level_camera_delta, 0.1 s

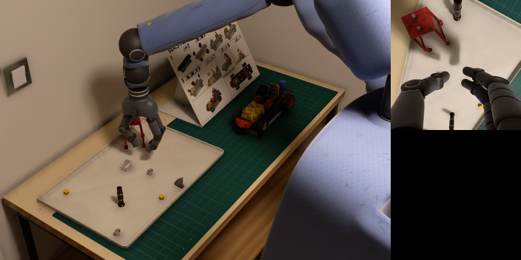R -173 1068 1385, 0 100 0, 97 0 -25, 27, tips 0 -25 177, 15 24 178, -15 24 177. Base. Camera 1151, -1 59 80, 100 1 0

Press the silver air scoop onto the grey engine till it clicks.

R458514482500494501501t500500500i500500499m500500500 B500500500
